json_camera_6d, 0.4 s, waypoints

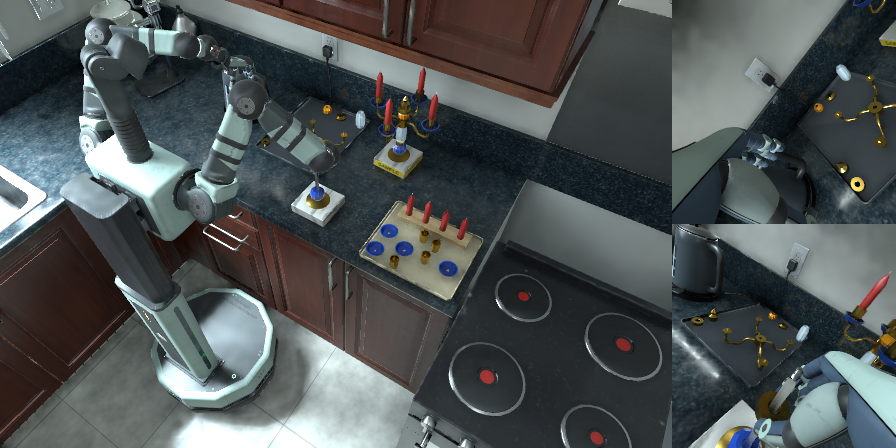R -60 -180 1437, -37 44 82, 39 -72 57, 16, tips 13 19 105, 13 58 105, 6 37 56, -9 35 50. L -304 -448 1511, 1 62 78, -54 66 -52, 81, tips 13 10 103, 18 -89 104, 3 -89 105, -11 -90 102. Base. Camera 1212, -1 -62 -78
{"right": {"position": [-0.060, -0.180, 1.437], "rotation": [-0.843, -0.531, -0.089, 0.395, -0.722, 0.568], "gripper": 0.016, "thumb": [0.013, 0.019, 0.105], "index": [0.013, 0.058, 0.105], "middle": [0.006, 0.037, 0.056], "ring": [-0.009, 0.035, 0.050]}, "left": {"position": [-0.304, -0.448, 1.511], "rotation": [0.840, 0.419, -0.345, -0.543, 0.662, -0.517], "gripper": 0.081, "thumb": [0.013, 0.010, 0.103], "index": [0.018, -0.089, 0.104], "middle": [0.003, -0.089, 0.105], "ring": [-0.011, -0.090, 0.102]}, "base": [0.000, 0.000, 0.000]}

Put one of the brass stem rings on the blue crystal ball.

{"right": {"position": [-0.060, -0.138, 1.490], "rotation": [-0.845, -0.527, -0.094, 0.389, -0.726, 0.567], "gripper": 0.001, "thumb": [0.014, 0.025, 0.103], "index": [0.014, 0.051, 0.104], "middle": [0.006, 0.037, 0.056], "ring": [-0.009, 0.035, 0.050]}, "left": {"position": [-0.304, -0.448, 1.511], "rotation": [0.840, 0.419, -0.345, -0.542, 0.663, -0.516], "gripper": 0.081, "thumb": [0.013, 0.010, 0.103], "index": [0.018, -0.089, 0.104], "middle": [0.003, -0.089, 0.105], "ring": [-0.011, -0.090, 0.102]}, "base": [0.000, 0.000, 0.000]}
